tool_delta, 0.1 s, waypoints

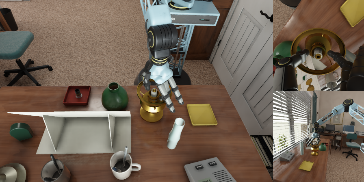R 91 585 517, 0 100 -1, 69 -1 -72, 59, tips 0 -42 175, 30 124 157, 0 40 178, -30 125 157. Camera 754, 1 75 66, 100 -1 0

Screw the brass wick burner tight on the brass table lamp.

R499499504500500433500t500500500i500500500m500501500r500499501
